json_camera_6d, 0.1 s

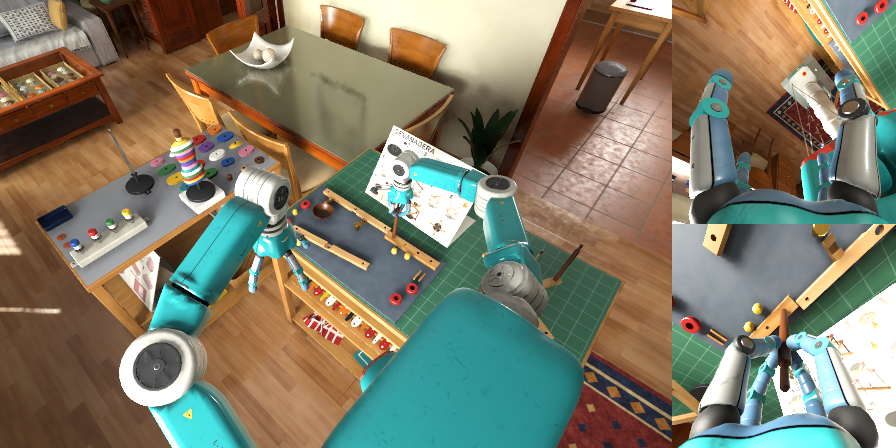R 215 -44 1307, 2 65 76, 69 -56 46, 13, tips 0 -13 123, 13 0 123, 0 13 124, -12 0 124. L -115 85 776, 2 65 76, 68 -56 46, 126, tips 0 73 123, 73 0 123, 0 -73 123, -73 0 123. Base. Camera 1133, -2 -65 -76
{"right": {"position": [0.215, -0.044, 1.307], "rotation": [-0.728, -0.514, 0.454, 0.685, -0.563, 0.462], "gripper": 0.013, "thumb": [0.000, -0.013, 0.123], "index": [0.013, 0.000, 0.123], "middle": [0.000, 0.013, 0.124], "ring": [-0.012, 0.000, 0.124]}, "left": {"position": [-0.115, 0.085, 0.776], "rotation": [-0.730, -0.509, 0.457, 0.683, -0.563, 0.465], "gripper": 0.126, "thumb": [0.000, 0.073, 0.123], "index": [0.073, 0.000, 0.123], "middle": [0.000, -0.073, 0.123], "ring": [-0.073, 0.000, 0.123]}, "base": [0.000, 0.000, 0.000]}

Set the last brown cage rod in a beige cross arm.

{"right": {"position": [0.215, -0.043, 1.307], "rotation": [-0.728, -0.514, 0.454, 0.685, -0.563, 0.462], "gripper": 0.000, "thumb": [0.000, -0.009, 0.124], "index": [0.013, 0.000, 0.122], "middle": [0.000, 0.011, 0.124], "ring": [-0.011, 0.000, 0.124]}, "left": {"position": [-0.114, 0.085, 0.776], "rotation": [-0.730, -0.509, 0.456, 0.683, -0.563, 0.465], "gripper": 0.126, "thumb": [0.000, 0.073, 0.123], "index": [0.073, 0.000, 0.123], "middle": [0.000, -0.073, 0.123], "ring": [-0.073, 0.000, 0.123]}, "base": [0.000, 0.000, 0.000]}
